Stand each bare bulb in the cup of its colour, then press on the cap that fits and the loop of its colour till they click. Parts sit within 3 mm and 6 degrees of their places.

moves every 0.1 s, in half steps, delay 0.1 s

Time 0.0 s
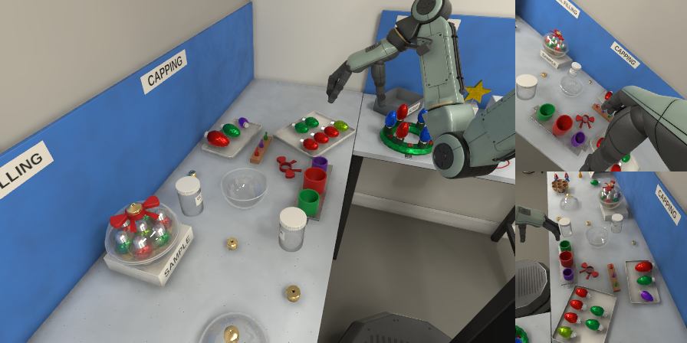C540 R569601449500600500403500524115t519487648i527625649m505626650r484626645e610600382

hold
B504500500
B514500500
B527500500
B538500500
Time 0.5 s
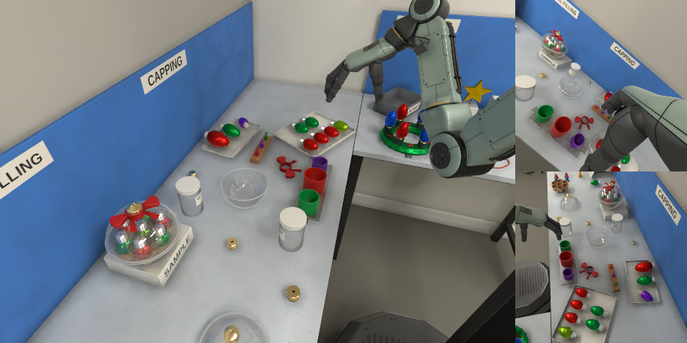C540 R566601449499600500403499524115t519487648i527625649m505626650r484626645e608600383

B546500499
B551500499
B551500499
B548500499
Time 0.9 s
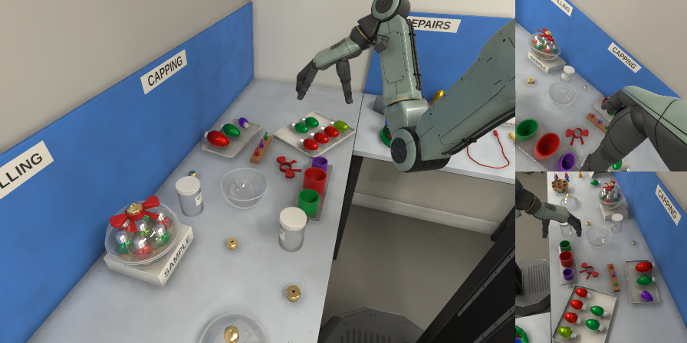C540 R544601455500600500403500524115t519487648i527625649m505626650r484626645e589600387

B541500500
B531500500
B518500500
B507500500
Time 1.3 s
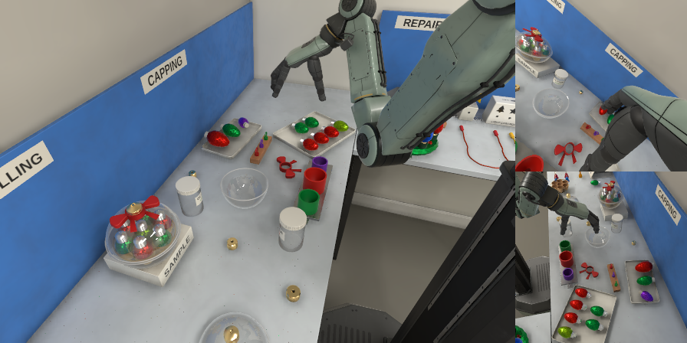C540 R528602459500600500403500524115t519487648i527625649m505626650r484626645e571600392

hold
hold
hold
hold
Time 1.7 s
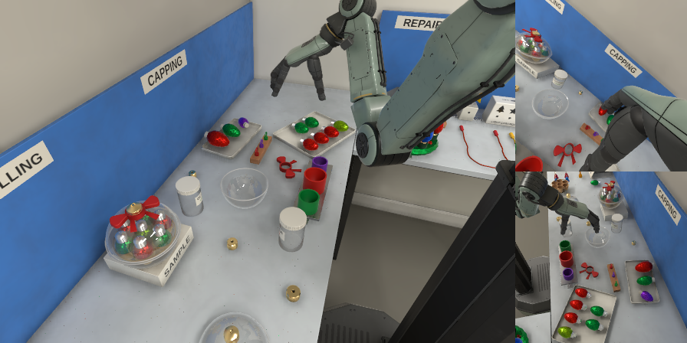C540 R529601459500600500403500524115t519487648i527625649m505626650r484626645e569600392

hold
hold
hold
hold
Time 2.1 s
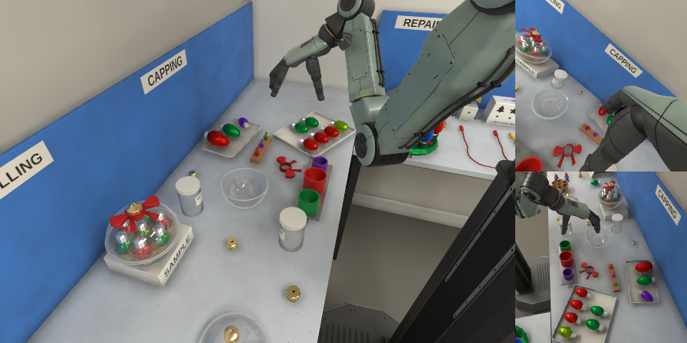C540 R528601459500600500403500524115t519487648i527625649m505626650r484626645e569600392

Ri498500500m500489500r500496501
Ri496500500m500459491r500473498
Ri494500499m502435465r501432476
Ri494500499m503442446r502429446
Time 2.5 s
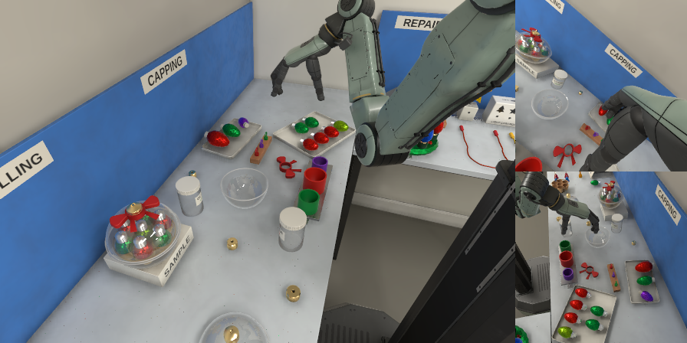C540 R528601459500600500403500524106t519487648i525625649m505599646r484609646e569600392

Rm504468455r503454439
Rm502493476r502487457
Rm500497492
Rm500499494
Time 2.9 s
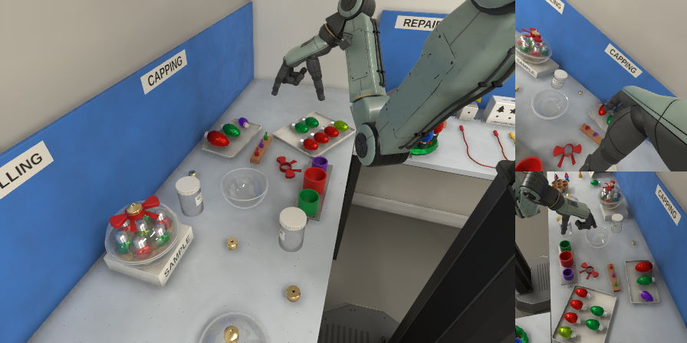C540 R528601459500600500403500524083t519487648i520625648m508554595r486548582e569600392

hold
R499500503t500502501i500491502
R490504515504496500500t500505501i500488502
R480510530510492501500t500508501i500486501
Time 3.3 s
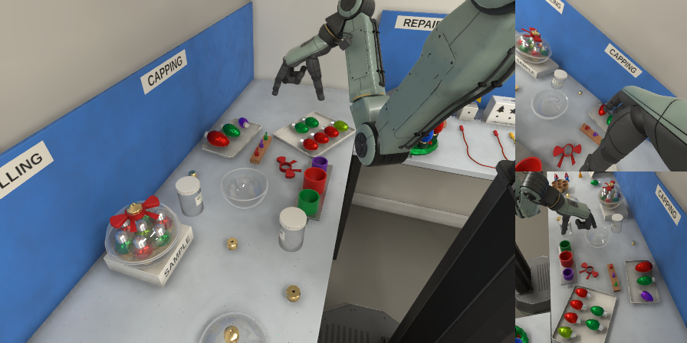C540 R528601460500600501403500524080t520488648i520620649m508552590r486548580e569600393

R468516548513488502500t500511501i500488500
R458522563517486502500t500510501i500489500
R454526573522484501500t500507499i500490500
R451530575523482503500t500505498i500489500
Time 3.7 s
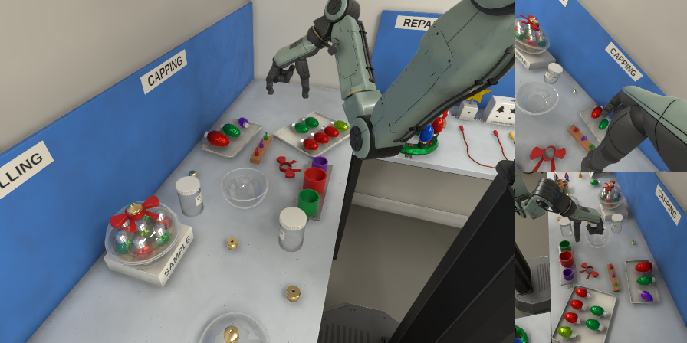C540 R520605472498599511401497514059t520500650i520604650m508552590r486548580e567598396

R452532576524480502500t500507499i500489500
R452534576524480502500t500509500i500489500
R452536576525482504500t500511500i500489500
R453540575525482504500t500511500i501489500
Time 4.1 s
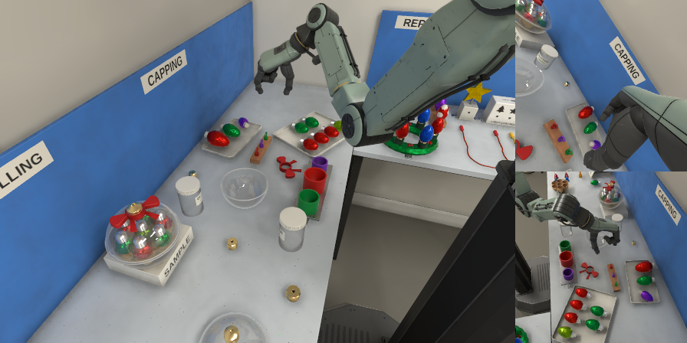C540 R509613490494596527400494498044t520509649i520591650m508552590r486548580e563593403

R452542574524482502500t500512500i501490500
R455544570523482503500t500511500i500495500
R459546565523482503500t500511500i500497500
R466542557521484504500t500510500
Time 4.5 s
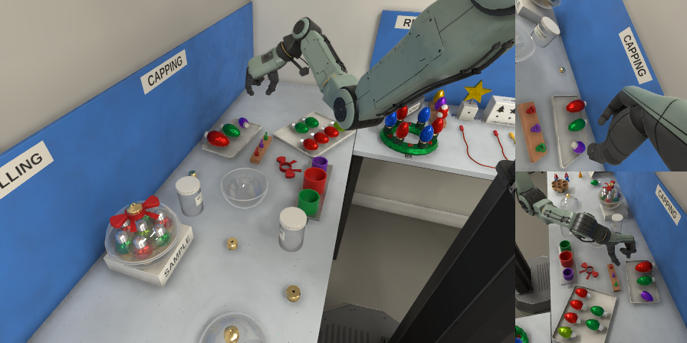C540 R498623506487591541402494483025t520522649i520581650m508552590r486548580e558587411

R475532540515488503500t500499500i500498500
R484522525512494500500t500507499i501489498m500500498r500500498
R493510511507498500500t500501500i500499500m500501500r500500499
Rt500505500
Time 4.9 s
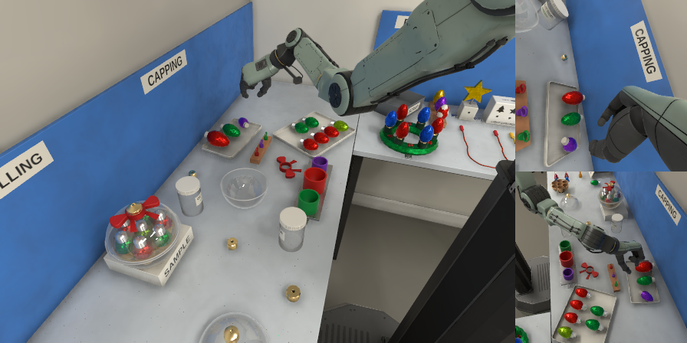C540 R493629515483586548403495475016t520529648i521575649m508552589r486548579e556581417

R500500500t500502500i500502500m500500501
Rt501511497i501490497m500499497r500500498
Rt500502500i500502500m500499500r500500501
Ri499505501r500500501
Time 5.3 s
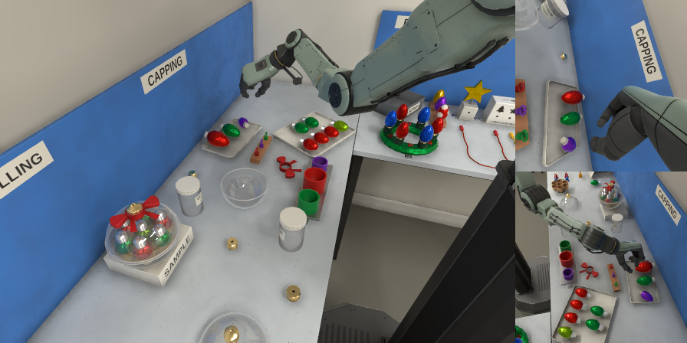C540 R493629515483586549403495475007t520536647i521572648m508552588r486548578e556581417

hold
Re501508502
R500498500e501514502
R500498500e501518502
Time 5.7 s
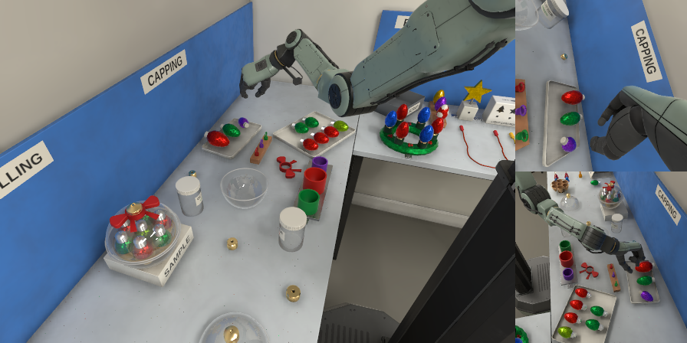C540 R493629515483586549403495475013t520533648i520579650m508552589r486548580e556581417

Re501520502
Re499526503
Re500528504
R500498500e500530504
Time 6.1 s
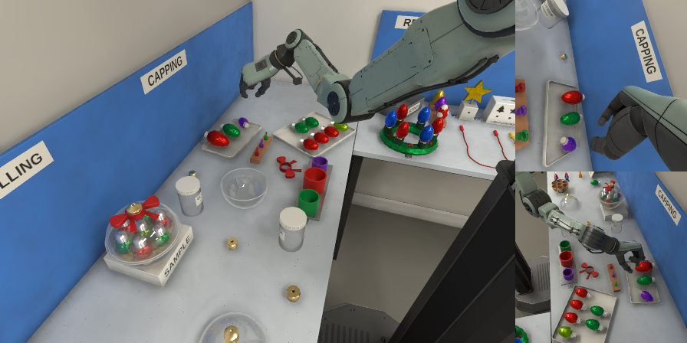C540 R493629515483586549403495475013t520533648i520579650m508552589r486548580e556586417

Re499532505
R500498500e500534507
Re500534507
Re498532508
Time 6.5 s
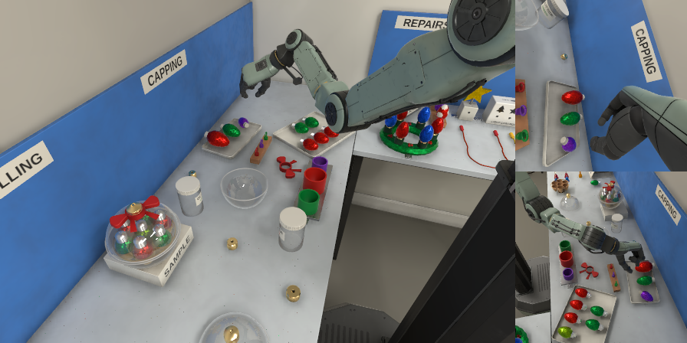C540 R493629515483586549403495475013t520533648i520579650m508552589r486548580e555593418

Re498530508
Re498530508
Re498530508
Re499530510
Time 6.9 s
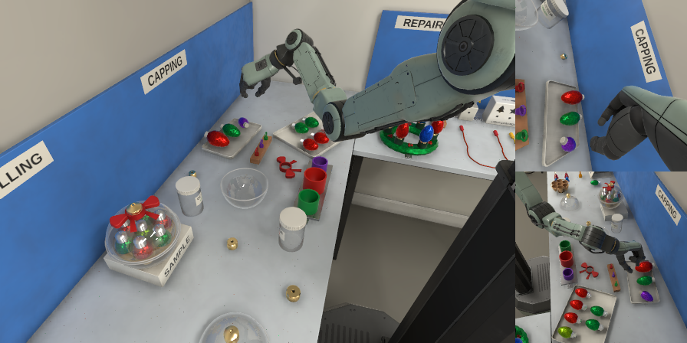C540 R493629515483586549403495475013t520533648i520579650m508552589r486548580e555601419

Re499530510
R500500500e497528511
Re499526510
Re498522508
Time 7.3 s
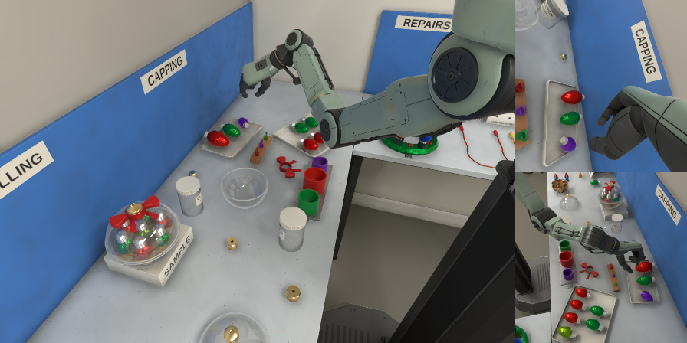C540 R493629515483586549403495475013t520533648i520579650m508552589r486548580e554607422

Re500518507
R500500500e499512505
Re500510504
R500502500
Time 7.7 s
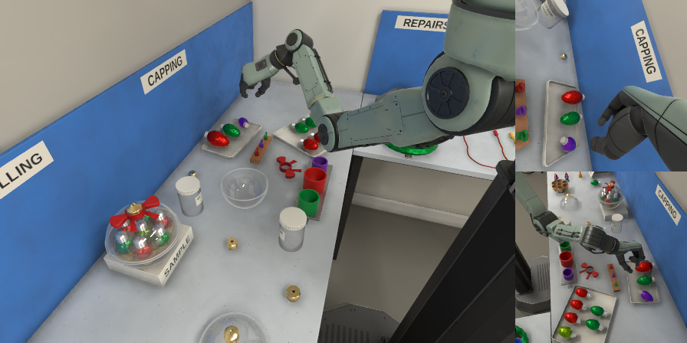C540 R493629515483586549403495475013t520533648i520579650m508552589r486548580e554611423

hold
hold
hold
R492514509503496501500
R482530522508490502500
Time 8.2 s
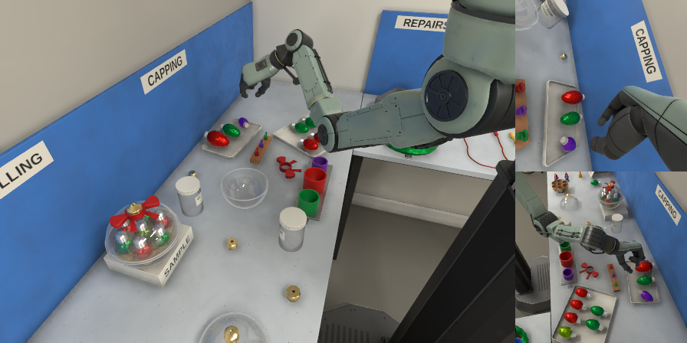C540 R493629515483586549403495475013t520533648i520579650m508552589r486548580e554612423

R476548535514486501500
R473562541517484502500
R475572537520484502500
R484576528520486502500
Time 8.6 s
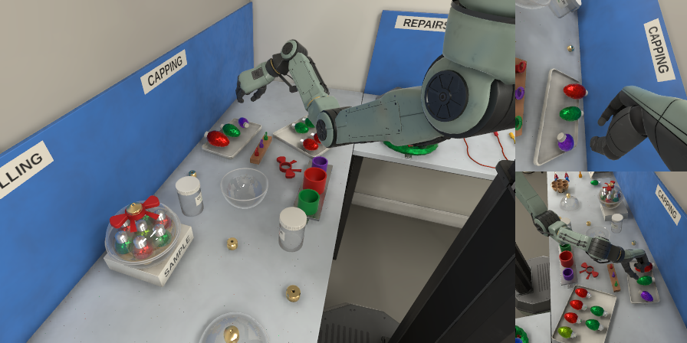C540 R487639522477581554406497465013t520533648i520579650m508552589r486548580e553609426

R491560517515488503500
R499540505510492501500
R501520502507496500500
hold
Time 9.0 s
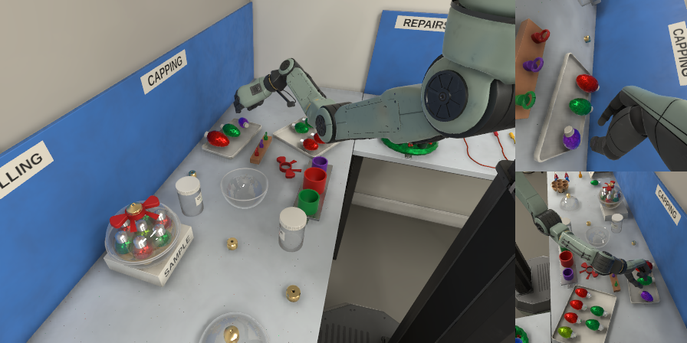C540 R485652527471574560410500457013t520533648i520579650m508552589r486548580e552607427

R500500500
hold
hold
hold
R500512500
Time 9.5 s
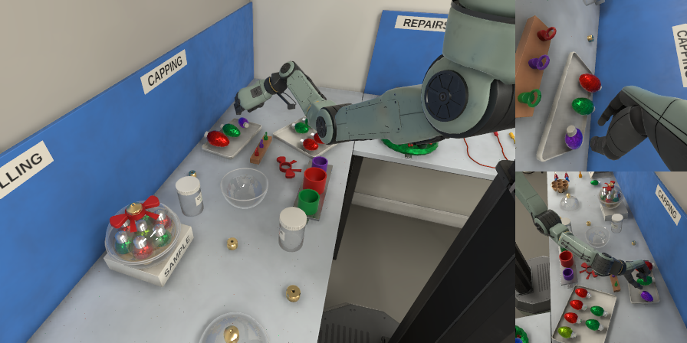C540 R485653527470573561410500456013t520533648i520579650m508552589r486548580e553608426

R501526502500502500500
R504544502
R505554504500504500500
R504552502
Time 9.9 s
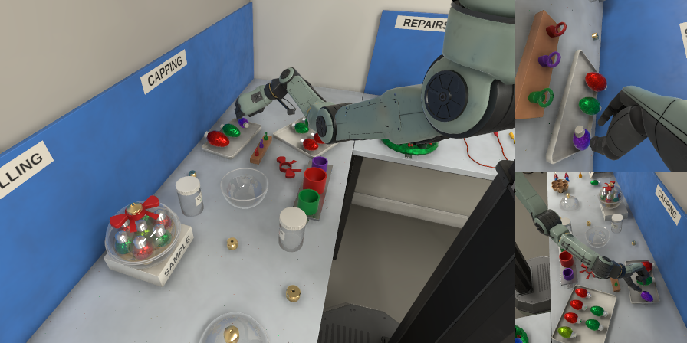C540 R485660527471573562410500457013t520533648i520579650m508552589r486548580e553607427

R503544501
R502534499
R500524500
R500512500
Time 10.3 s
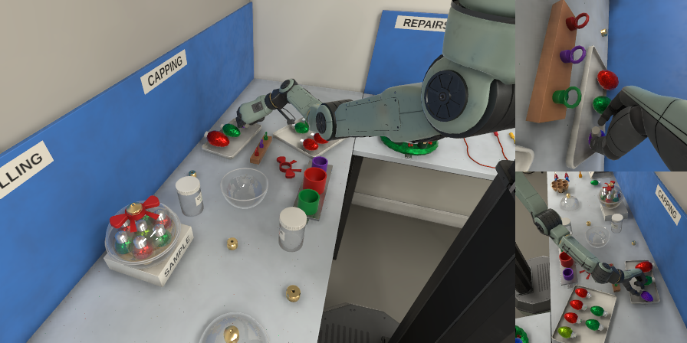C540 R486669528472573562409500458013t520533648i520579650m508552589r486548580e552606428

hold
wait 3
Rt500503500i500497500
Rt500505500i501496500
hold
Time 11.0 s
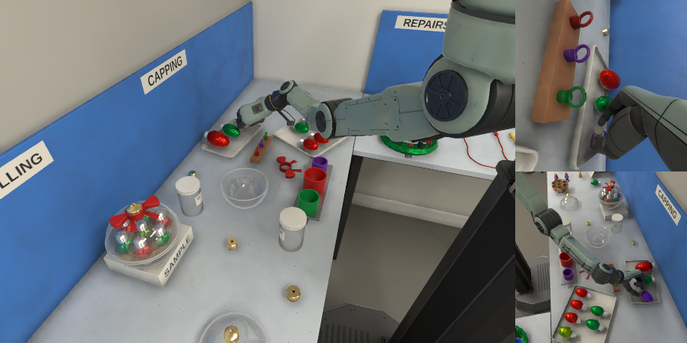C540 R486670528472573562409500458012t520534648i520578650m508552589r486548580e552605429

Rt500504500i501496500
Rt500503500i500496500
Rt500503500i500496500
Rt500501500i500499500
Rt500505498i500496498m500500498r500500498
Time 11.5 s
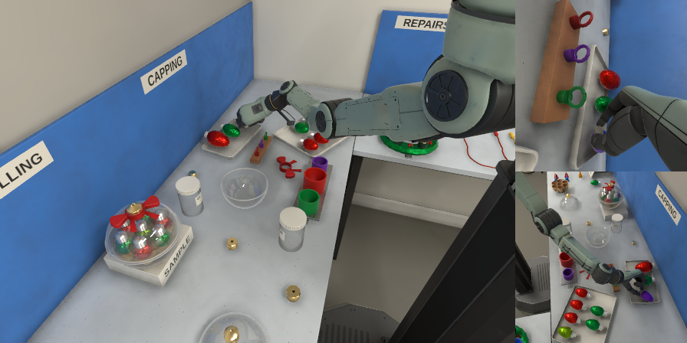C540 R486670528472573562409500458005t520539649i521574650m508552589r486548580e552605429

Rt501508497i501492497m500500496r500500496
Rt500509497i501491497
R500492500m500500496r500500496
R500478500498502501500m500500496r500500497
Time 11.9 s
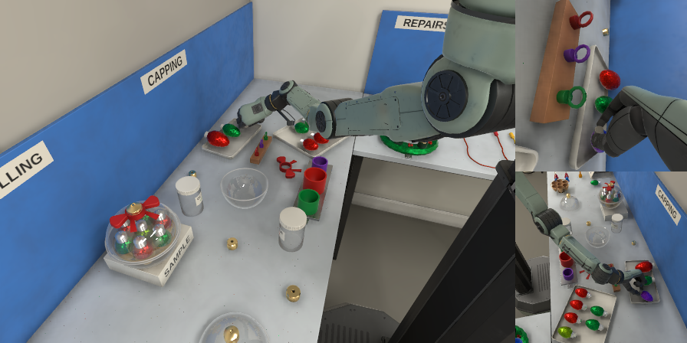C540 R486670528472573562409500458004t519540648i521573649m508552586r486548576e552605429

R502462496494504501500t501508498m500500496r500500497
R506446494485510502500m500500496r500501497
R515440487476514502500
R525440476471514503500m500500496r500501497
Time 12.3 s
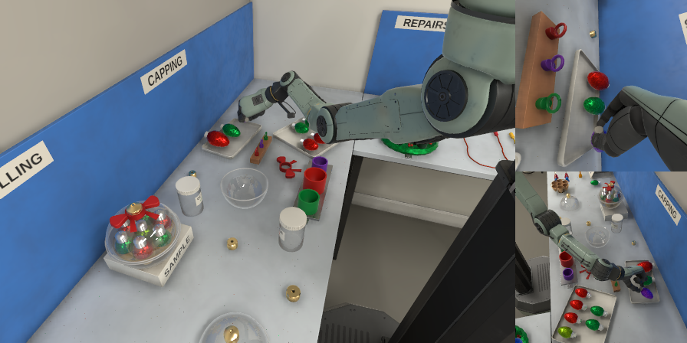C540 R487660527474578557407496464004t519540648i521573649m508552581r486549572e553607427

R533446469470516501500
R540454465470516501500m500500497r500501497
R544462461470516504500m500501498
R545466458471516503500
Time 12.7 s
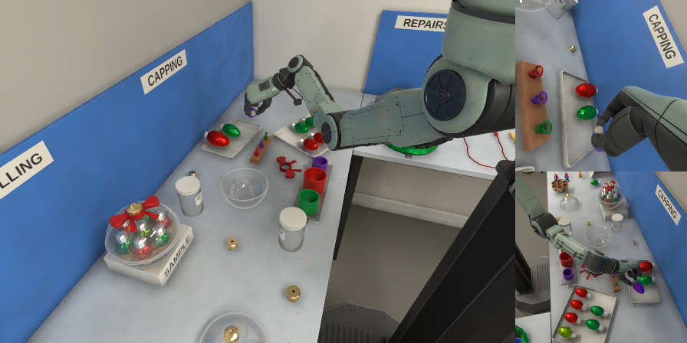C540 R495650519479589541403488477004t519540648i521573649m508553577r486550569e556611425

R543474459473514502500m500501499r500501499
R539480464475512501500
R533488469478510501500
R528490477482508501500
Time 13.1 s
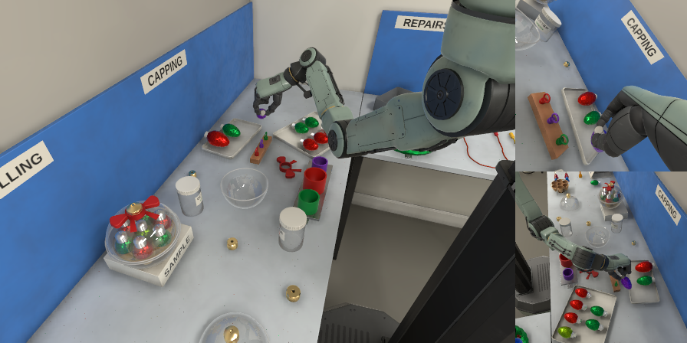C540 R504644509481595526402483490005t519540648i521573649m508554576r486551568e561616422

R519494485488504500500
R508498493496502500500
hold
hold
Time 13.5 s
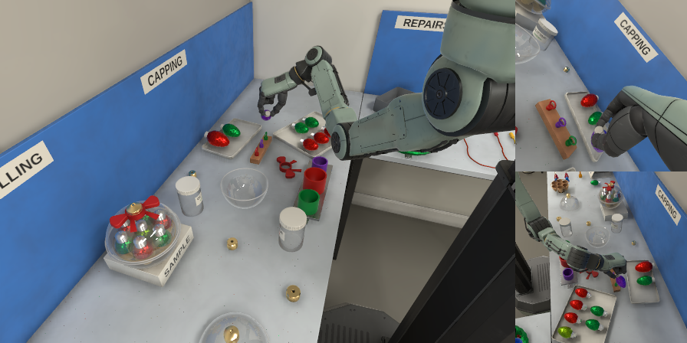C540 R508643506482596520402482495005t519540648i521573649m508554576r486551568e563617421

hold
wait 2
Re499494498
Re501488497
R499502498e501484495
